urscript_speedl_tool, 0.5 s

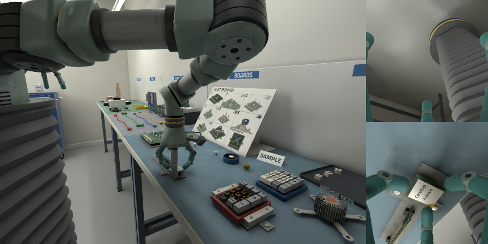R -25 281 530, 0 100 0, -88 0 -48, 52, tips 0 -34 135, 29 17 135, -29 17 135. L -587 17 768, 0 100 0, 100 0 -1, 142, tips 0 82 147, 71 -41 147, -71 -41 147. Base. Camera 300, 0 22 97, 100 1 0

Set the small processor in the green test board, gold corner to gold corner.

speedl(in_tool([0.001, -0.001, 0.001, 0.00, 0.00, 0.00]), a=5) # right
rq_move(174) # right
set_thumb([0.000, 0.004, -0.005]) # right
set_index([-0.003, -0.002, -0.005]) # right
set_middle([0.003, -0.002, -0.005]) # right
speedl(in_tool([0.000, 0.000, 0.000, 0.00, 0.00, 0.00]), a=5) # left
rq_move(0) # left
set_thumb([0.000, 0.000, 0.000]) # left
set_index([0.000, 0.000, 0.000]) # left
set_middle([0.000, 0.000, 0.000]) # left
set_base([0.000, 0.000, 0.000])
